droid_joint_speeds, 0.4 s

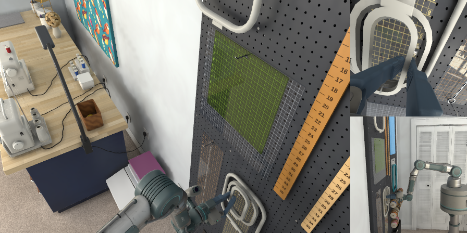R joints -58 72 96 12 -79 -2, 473 617 1092, 69 72 0, -72 69 0, 11. Torso joints 443. Camera 386 -44 2148, -18 70 -69, 97 25 1

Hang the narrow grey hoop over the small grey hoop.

[0.00, 0.04, -0.06, 0.00, 0.01, 0.00, 1.00, 0.000]
